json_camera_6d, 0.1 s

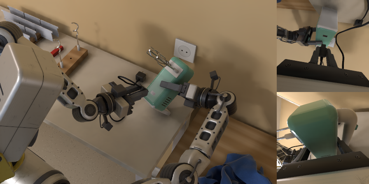R 107 -15 1155, -81 -24 54, 49 24 84, 79. L 8 -5 1076, 77 -29 57, -61 -59 53, 23. Camera 972, 1 -67 -74
{"right": {"position": [0.107, -0.015, 1.155], "rotation": [0.335, -0.939, 0.080, 0.487, 0.245, 0.838], "gripper": 0.079}, "left": {"position": [0.008, -0.005, 1.076], "rotation": [-0.185, 0.755, 0.629, -0.611, -0.590, 0.528], "gripper": 0.023}}

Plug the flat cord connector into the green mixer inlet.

{"right": {"position": [0.105, -0.013, 1.154], "rotation": [0.339, -0.936, 0.098, 0.474, 0.260, 0.841], "gripper": 0.069}, "left": {"position": [0.012, -0.004, 1.082], "rotation": [-0.186, 0.751, 0.633, -0.608, -0.594, 0.527], "gripper": 0.013}}
